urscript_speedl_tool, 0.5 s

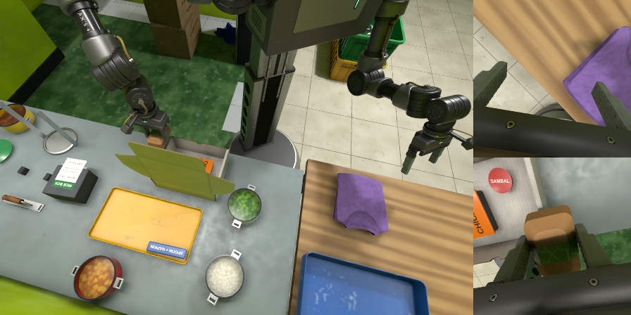R -263 691 439, -1 100 -8, -97 1 24, 58. L 640 683 337, 15 91 -40, -93 0 -36, 110. Base. Camera 850, 2 89 46, 100 -3 0

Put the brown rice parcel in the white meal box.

speedl(in_tool([0.019, -0.145, 0.037, -0.02, -0.01, 0.00]), a=5) # right
rq_move(127) # right
speedl(in_tool([0.000, 0.000, 0.000, 0.00, 0.00, 0.00]), a=5) # left
rq_move(0) # left
set_base([0.000, 0.000, 0.000])
